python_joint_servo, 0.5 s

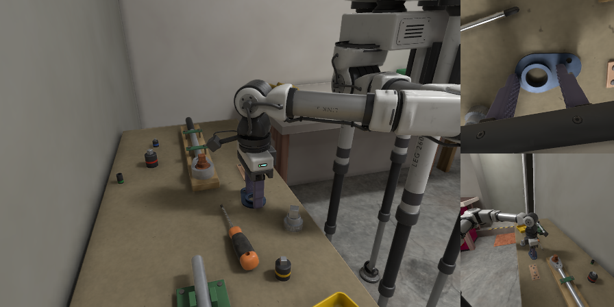R joints -86 94 86 125 85 91 -35, 602 159 16, 0 0 -100, -6 -100 0, 49. Torso joints 582. Camera 799 677 392, -24 -87 -44, -96 29 -4
arm.servo_j([-1.508, 1.639, 1.503, 2.177, 1.478, 1.584, -0.611])
arm.gripper.move(0.049)
torso.move(0.582)

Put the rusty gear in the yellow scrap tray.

arm.servo_j([-1.493, 1.721, 1.367, 2.138, 1.336, 1.655, -0.610])
arm.gripper.move(0.040)
